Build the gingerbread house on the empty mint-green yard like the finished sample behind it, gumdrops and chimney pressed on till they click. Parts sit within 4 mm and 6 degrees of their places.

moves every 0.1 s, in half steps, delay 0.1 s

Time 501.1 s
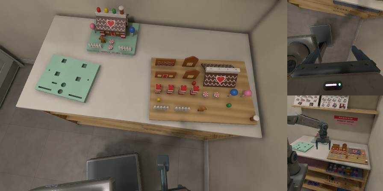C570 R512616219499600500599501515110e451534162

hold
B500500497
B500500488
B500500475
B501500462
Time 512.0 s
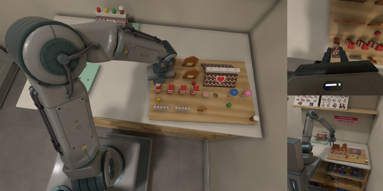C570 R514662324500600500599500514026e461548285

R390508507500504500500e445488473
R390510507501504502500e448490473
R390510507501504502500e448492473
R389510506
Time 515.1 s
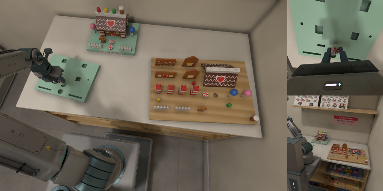C570 R388680331500600501600500502026e398565265

R498516491497500500500
R500510497
R501510502
R501512502
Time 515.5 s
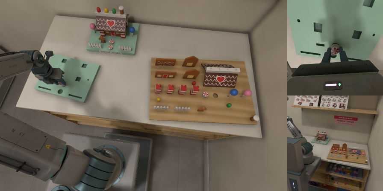C570 R387683330500600499600500502026e397566266

R500516500
R500520500
R500516500
R500510500
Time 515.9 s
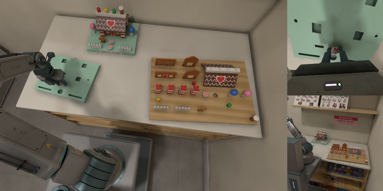C570 R388686330500600499600500502026e396568267

R500504500
hold
hold
R502502499500500500513
hold
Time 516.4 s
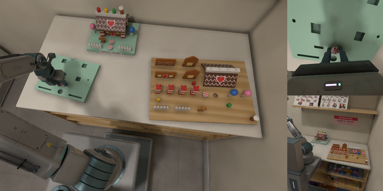C570 R387687330500600499600500502026e396568268

R500502500
hold
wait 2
R500494500
R500490500
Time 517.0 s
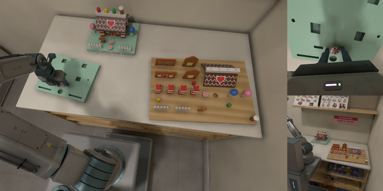C570 R388688330500600499600500502039e396569268

R500482500
R506476500
R531470499
R563468496e529466494
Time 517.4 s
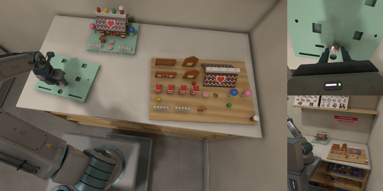C570 R388684330500600499600500501039e397566267

R590472497500498500500e538462501
R604478495500496500500e548462509
R611484494500496500500
R613486493
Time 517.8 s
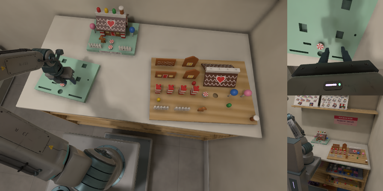C570 R405678329500600499600500503039e405559267

R611486494499496498500
R612486496
R612486496502496499500e550478515
R611486494
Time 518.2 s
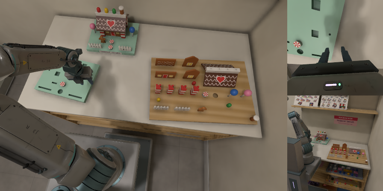C570 R429675328500600499600501506039e418552271

R610486493500496500500
R611486494499496498500
R613486493
R611486494499498498500e550492518
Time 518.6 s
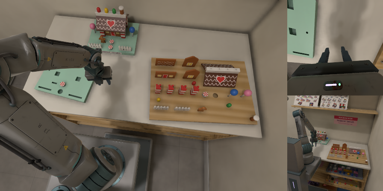C570 R452673326499600499600501509039e430547274

R611486494500496500500e550494518
R611486494500496500500e550496518
R611486494500496500500
R611486494
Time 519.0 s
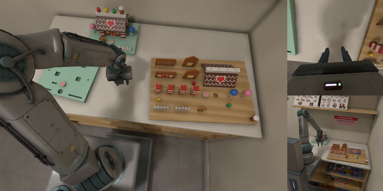C570 R476670325499600499599501511039e442546278

R611486494500496497500
R611486494500496497500
R611486494500496500500e551510525
R610488493
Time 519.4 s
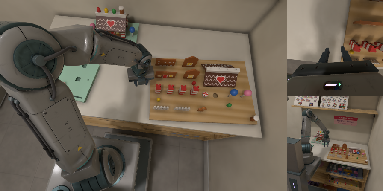C570 R500666324500600500599500514039e454546282

R610488493500496500500
R611486494
R611486494499496498500
R610486493e556524523
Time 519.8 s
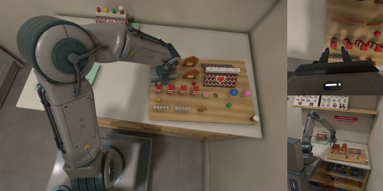C570 R523664322499600500599501516039e466549287

R610486493502496499500e559528523
R611486494
R611488494500496500500
R608488494
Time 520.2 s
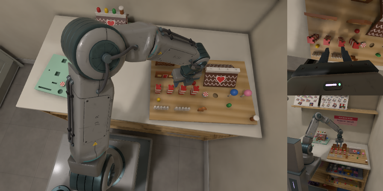C570 R547660321500600500598500519039e480555292

R608488494500496500500
R608492494e572544510
R603516493502498499500e573554514
R588546495502496499500
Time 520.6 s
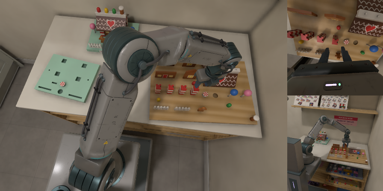C570 R571658320499600500598501521039e496563294

R556574497
R527588498
R506578500
R500560500
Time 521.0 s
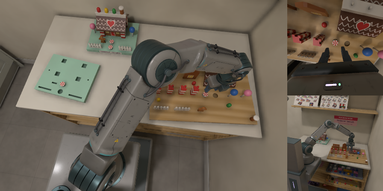C570 R584672319499600500597501523039e509575297

R500538500
R500520500
R498508501
hold
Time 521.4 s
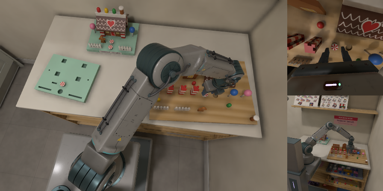C570 R584681319500600500597500523039e511579298

R500502500
hold
hold
hold
R499510498500504500500
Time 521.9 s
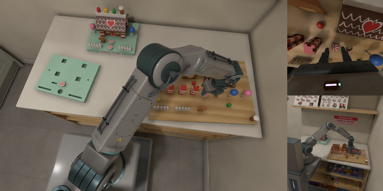C570 R584681319500600500597500523039e511580298

R499520498497508500500
R499528498
R500528500500504500500e501518510
R500518500
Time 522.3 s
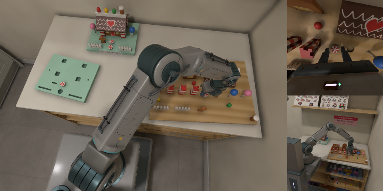C570 R584686319500600499598500519039e512582300

R500508500500500500500
hold
hold
R500500500500500500461
hold
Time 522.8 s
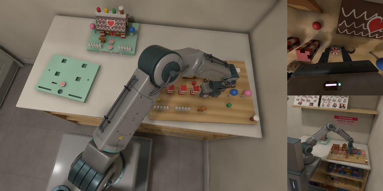C570 R584688319500600499598500519039e512584301

hold
hold
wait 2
R500492500
R500482500
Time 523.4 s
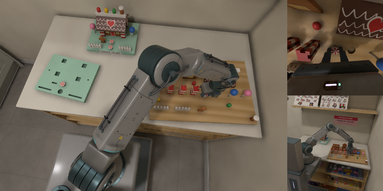C570 R584688319500600499598500519026e512584301

R500468500
R500458500
R500440500
R498424501
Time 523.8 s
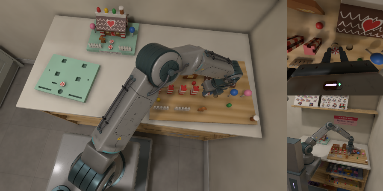C570 R584680319500600499598500519026e510580299

R493408501
R479404500e463450484
R450420501e443446489
R419448501500502500500
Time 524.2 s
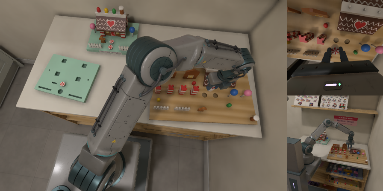C570 R581661319500600500598500519026e505571296

R402478503500504500500
R397498499
R394510499498502501500
R392512500e429466488
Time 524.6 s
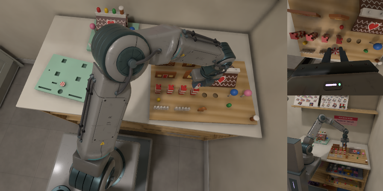C570 R560657319500600500599500517026e489559293

R392512501500504500500e430470486
R393512502e433470481
R392512501e438472477
R392512500498502501500e441474477
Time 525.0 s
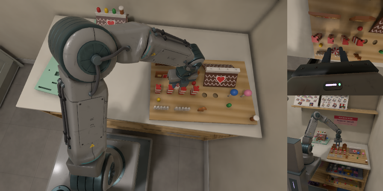C570 R537660319500600500599500515026e474551289

R393512502498504501500e444478475
R393512502e444480472
R394512499501502502500e445482470
R394510499501504502500
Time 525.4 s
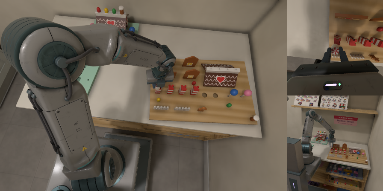C570 R514663319500600499599500513026e462546283

R393510502
R393512502500502500500
R392512501500502500500
R392512501
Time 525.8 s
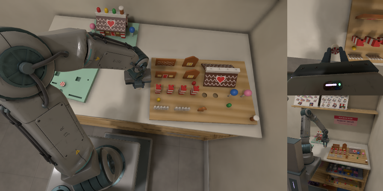C570 R491665319500600500599500511026e451543277

R392512501500502503500e449498478
R392512501501504502500
R392512501
R392512501500502500500
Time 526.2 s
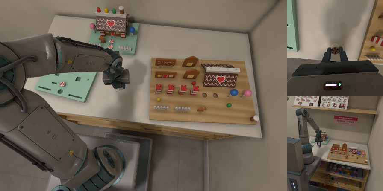C570 R468668319500600500600500509026e440543272

R393512502498502501500
R392512501500502503500
R392512501501504502500e446512480
R392512501e443516480
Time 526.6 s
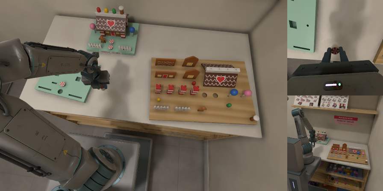C570 R445671319500600499600500507026e430544268

R392512501500502500500e445520482
R395512501e447520482
R395512501501502502500e447522482
R392512501500504503500
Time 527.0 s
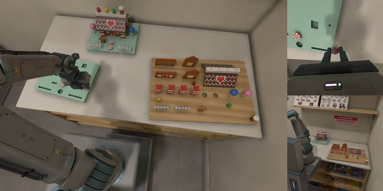C570 R422673320500600499600500505026e418548263

R391512499
R394512499500502500500
R399514500500502500500
R405514500501502502500e453534485
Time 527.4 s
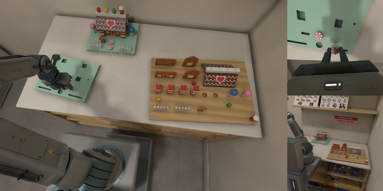C570 R399676320500600499600500503026e407554260

R428516502501502502500
R449518499
R474518501
R493514501
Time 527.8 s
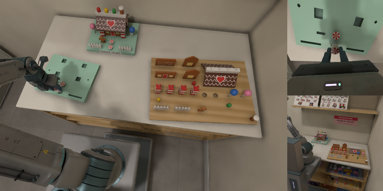C570 R385680320500600499600500502026e398560258

R500508500
hold
hold
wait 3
R502506499
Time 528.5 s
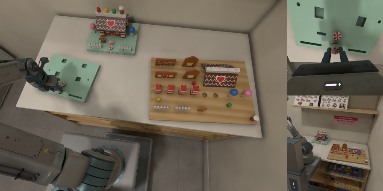C570 R385681320500600499600500502026e397562258

R502510499498502501500
R502514499
R500516500
R500518500
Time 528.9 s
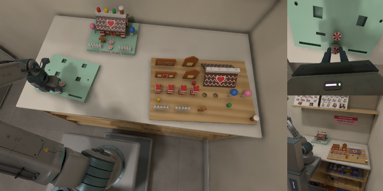C570 R385683320499600499600501501026e397562260

R500518500
R500516500
R500510500
hold
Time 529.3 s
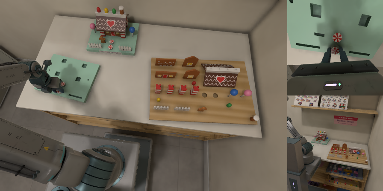C570 R385687320499600499600501501026e396564261

hold
R502500499
hold
R500500500500500500513
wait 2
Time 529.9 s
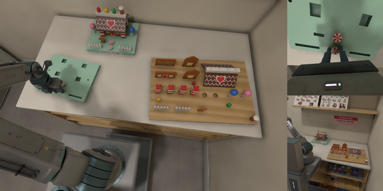C570 R385687320499600499600501501028e396565262

hold
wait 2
R500496500
R501490502
R501482502
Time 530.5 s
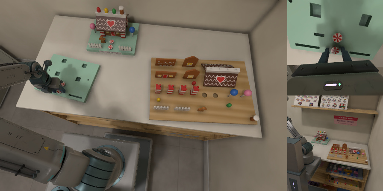C570 R385687320499600499600501501039e396565262

R504474499500498500500
R527464495502490499500
R557460493502482499500e536460487
R586466489503474500500e554452496
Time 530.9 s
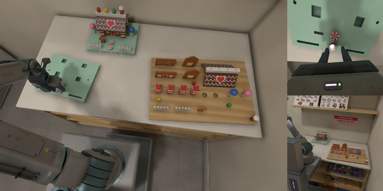C570 R389681319500600500600500506039e399561260

R602478486503470500500e565450505
R610486484503468500500e571452512
R610490484503466500500e574458515
R610492484503466500500e575462517
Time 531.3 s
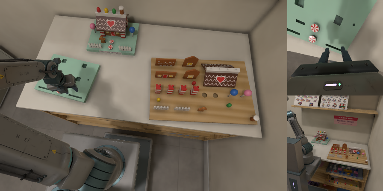C570 R410676316499600502596501528039e412550260

R610494484504466502483e578466517
R610496484504466502500
R610496484503466500500
R610496484503466500500
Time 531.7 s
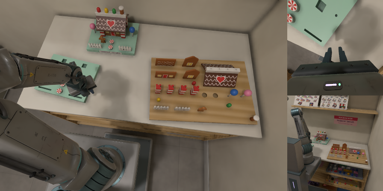C570 R434675313496600504586501551022e429543264

R610496484503466500500
R612496483503466503500
R611496481503464503500e572490507
R612496483503464503500
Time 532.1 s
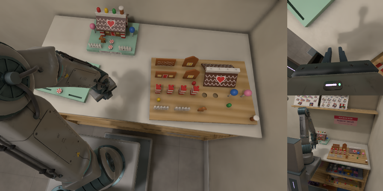C570 R457674309493600506570501571022e448539267

R609496483501466502500
R610496484501466502500
R610496484501466502500
R611496481503466503500
